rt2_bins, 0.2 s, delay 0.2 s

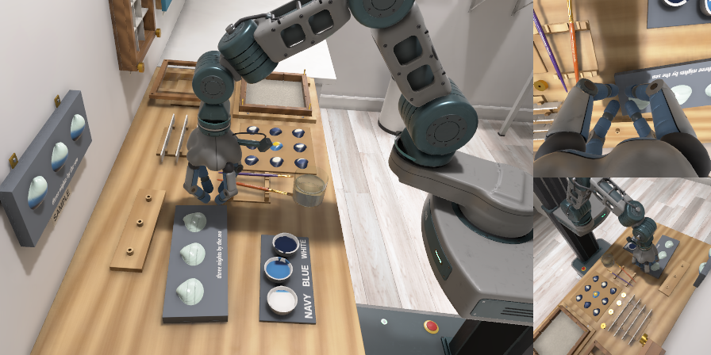R 612 -28 71, 0 0 -100, 71 70 0, 22, tips 0 -21 157, 19 0 157, 0 20 157, -19 0 157. Base. Camera 501 621 670, 1 -77 -64, -99 -7 8

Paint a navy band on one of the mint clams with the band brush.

0 108 104 128 128 129 117 212 128 128 128 128 128 128 128 128 128 128 128 128 128 128 128
